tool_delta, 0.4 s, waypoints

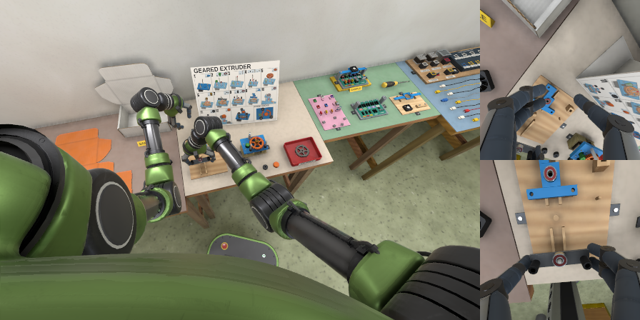R -173 784 391, 2 100 1, 97 -2 25, 82, tips 0 -50 146, 12 49 147, -12 49 147. L -253 729 567, 11 99 13, 64 -17 75, 42, tips 0 30 146, 12 -29 147, -12 -29 147. Base. Head 13 63. Camera 861, 0 89 45, 100 0 0

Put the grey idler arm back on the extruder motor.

R502570445500500500485t500510500i500491500m500491500 L500500500500500500499t500500500i500500500m500501499 B500500500
